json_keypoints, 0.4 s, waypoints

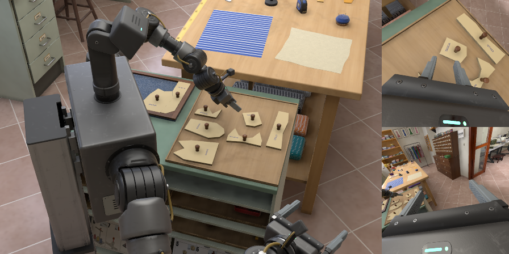R 423 -439 1248, 88 46 -14, 47 -88 1, 110. L 594 435 882, 64 1 -77, 2 -100 0, 42. Base. Camera -38 -1000 2087, 22 73 -65, 96 -30 0
{"right": {"points": [318.4, -494.8, 1265.1, 393.0, -382.0, 1247.1, 453.8, -496.8, 1248.5]}, "left": {"points": [516.7, 433.7, 974.5, 594.2, 404.4, 882.4, 592.9, 466.1, 882.3]}, "base": [0.0, 0.0, 0.000]}

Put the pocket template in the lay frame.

{"right": {"points": [318.4, -494.8, 1265.1, 393.0, -382.0, 1247.2, 453.9, -496.8, 1248.6]}, "left": {"points": [554.1, 417.8, 960.0, 625.5, 374.4, 868.5, 635.6, 435.4, 868.3]}}
